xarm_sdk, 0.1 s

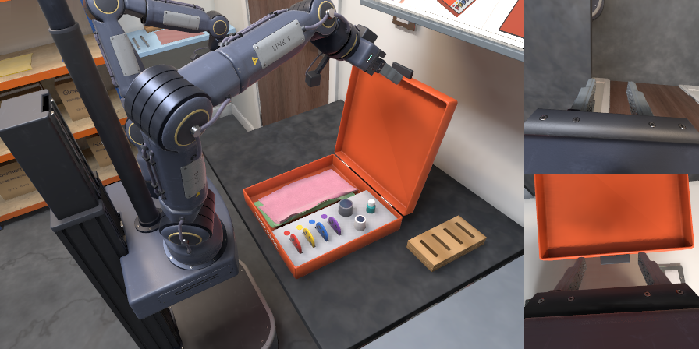R 538 -213 367, 77 0 -64, 0 100 0, 79. L 351 318 149, 0 0 -100, 0 100 0, 47. Base. Camera 28 -776 725, 26 71 -65, 90 -43 -10
right.set_servo_cartesian([538.1, -213.1, 367.3, -179.9, 50.1, 179.9])
right.set_gripper_position(614)
left.set_servo_cartesian([351.4, 317.6, 148.5, -179.9, 0.1, -180.0])
left.set_gripper_position(365)
base.move(0.0, 0.0, 0.0)

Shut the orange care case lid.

right.set_servo_cartesian([554.7, -206.8, 382.8, -179.9, 54.6, 179.9])
base.move(0.1, 0.1, 0.0)
